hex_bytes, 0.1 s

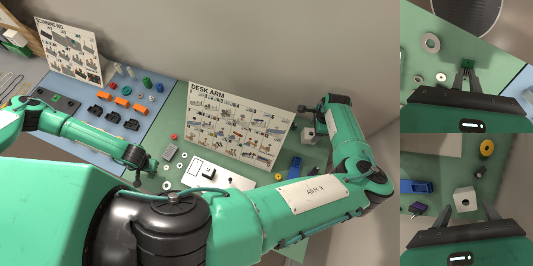R 383 890 404, 0 100 1, 15 -1 99, 75. L -330 949 269, 0 100 0, -98 0 18, 16. Base. Camera 968, -10 90 42, 99 11 0

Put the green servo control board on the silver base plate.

800800800800800800521800800800800800800FFF800800800
